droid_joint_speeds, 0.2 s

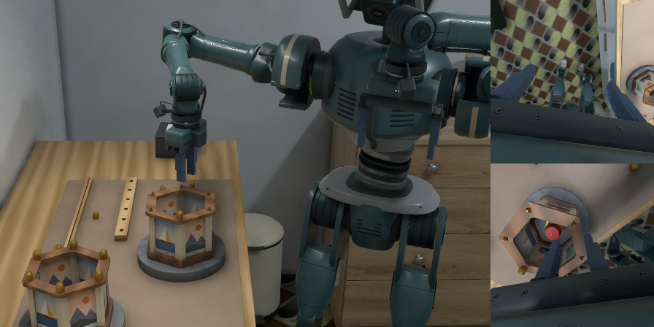R joints 50 100 -51 131 -87 85 -52, 294 -391 202, 1 -1 -100, -100 8 -1, 36. L joints 132 21 -112 73 -51 97 -133, 486 113 439, 0 0 -100, 0 -100 0, 110. Torso joints 477. Base. Camera 1663 298 934, -84 -33 -42, -38 93 2

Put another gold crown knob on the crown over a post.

[0.10, 0.94, -0.78, 0.42, -0.03, -0.80, -0.45, 0.67, 0.00, 0.00, 0.00, -0.01, 0.00, 0.01, -0.01, 0.00, -0.003, 0.000, 0.000, 0.00]
